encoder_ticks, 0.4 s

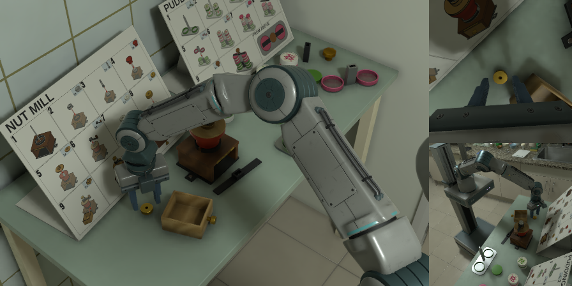R joints 14 59 36 80 -39 54 -128, 663 81 39, 0 0 -100, -34 -94 0, 43. Torso joints 545. Camera -113 550 1095, 54 -47 -70, -67 -74 -1
2206,2719,2462,2958,1604,2660,593,43,545

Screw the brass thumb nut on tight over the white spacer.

2199,2741,2451,2955,1594,2640,599,43,545
